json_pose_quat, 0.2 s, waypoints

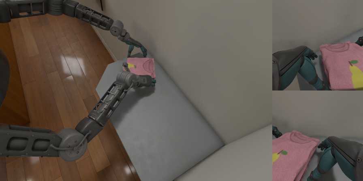R 663 -2 55, 6 42 -91, 99 -17 -2, 96, tips 15 -11 123, 21 104 125, 4 104 125, -12 104 122. L 689 196 55, -3 -42 -91, -100 7 0, 96, tips 15 11 123, 21 -104 125, 4 -104 125, -13 -105 121. Base. Camera 444 -500 816, 18 50 -85, 95 -30 2
{"right": {"position": [0.663, -0.002, 0.055], "rotation": [0.144, -0.748, -0.627, -0.159], "gripper": 0.096, "thumb": [0.015, -0.011, 0.123], "index": [0.021, 0.104, 0.125], "middle": [0.004, 0.104, 0.125], "ring": [-0.012, 0.104, 0.122]}, "left": {"position": [0.689, 0.196, 0.055], "rotation": [0.158, 0.665, -0.715, 0.146], "gripper": 0.096, "thumb": [0.015, 0.011, 0.123], "index": [0.021, -0.104, 0.125], "middle": [0.004, -0.104, 0.125], "ring": [-0.013, -0.105, 0.121]}, "base": [0.000, 0.000, 0.000]}

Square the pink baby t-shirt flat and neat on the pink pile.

{"right": {"position": [0.663, 0.002, 0.055], "rotation": [0.144, -0.748, -0.628, -0.160], "thumb": [0.015, -0.010, 0.124], "middle": [0.004, 0.105, 0.125], "ring": [-0.012, 0.105, 0.122]}, "left": {"position": [0.689, 0.194, 0.055], "middle": [0.004, -0.105, 0.125]}}
